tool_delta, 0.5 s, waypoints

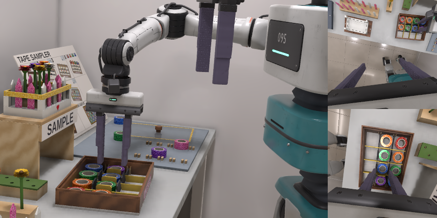R -99 389 1174, 0 100 0, -99 0 11, 47. L 91 121 897, 0 100 0, -14 0 99, 128. Camera 458, 1 21 98, 100 -6 0

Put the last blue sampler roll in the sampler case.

R332527474497499568500 L500500500
